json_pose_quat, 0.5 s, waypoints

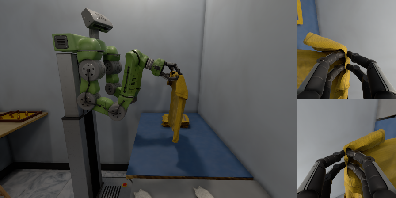R 541 -196 493, 93 1 -36, -36 0 -93, 0, tips 17 -8 146, 18 6 146, -18 7 147, -18 -9 148. L 539 84 492, 93 0 -36, 36 0 93, 0, tips 18 6 146, 18 -8 146, -18 -6 147, -18 6 144. Base. Camera 408 -1009 563, -3 97 -24, 100 3 -1
{"right": {"position": [0.541, -0.196, 0.493], "rotation": [0.402, -0.585, 0.580, -0.399], "gripper": 0.000, "thumb": [0.017, -0.008, 0.146], "index": [0.018, 0.006, 0.146], "middle": [-0.018, 0.007, 0.147], "ring": [-0.018, -0.009, 0.148]}, "left": {"position": [0.539, 0.084, 0.492], "rotation": [0.400, 0.582, 0.583, 0.402], "gripper": 0.000, "thumb": [0.018, 0.006, 0.146], "index": [0.018, -0.008, 0.146], "middle": [-0.018, -0.006, 0.147], "ring": [-0.018, 0.006, 0.144]}, "base": [0.000, 0.000, 0.000]}

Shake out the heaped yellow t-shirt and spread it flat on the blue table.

{"right": {"position": [0.538, -0.193, 0.490], "rotation": [0.403, -0.585, 0.581, -0.398], "thumb": [0.018, 0.037, 0.109], "index": [0.018, -0.048, 0.086], "middle": [-0.018, -0.049, 0.086], "ring": [-0.018, 0.049, 0.085]}, "left": {"position": [0.537, 0.087, 0.490], "rotation": [0.399, 0.582, 0.584, 0.402], "thumb": [0.018, -0.036, 0.110], "index": [0.018, 0.046, 0.089], "middle": [-0.018, 0.048, 0.086], "ring": [-0.018, -0.045, 0.093]}}
